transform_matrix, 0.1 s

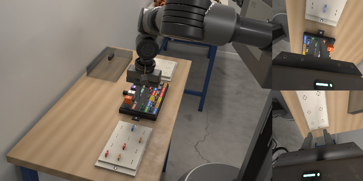R 384 -338 152, 0 0 -100, 96 -27 0, 38. L 505 109 81, 0 0 -100, 96 -26 0, 16. Camera 551 938 639, -2 -85 -53, -100 -1 7
right matrix: 0.266 0.964 -0.001 0.384 0.964 -0.266 -0.003 -0.338 -0.003 0.000 -1.000 0.152; gripper: 0.038
left matrix: 0.264 0.965 0.000 0.505 0.965 -0.264 -0.002 0.109 -0.002 0.001 -1.000 0.081; gripper: 0.016

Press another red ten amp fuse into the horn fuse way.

right matrix: 0.265 0.964 0.000 0.383 0.964 -0.265 -0.004 -0.338 -0.004 0.001 -1.000 0.152
left matrix: 0.265 0.964 -0.001 0.519 0.964 -0.265 0.001 0.157 0.001 -0.001 -1.000 0.079
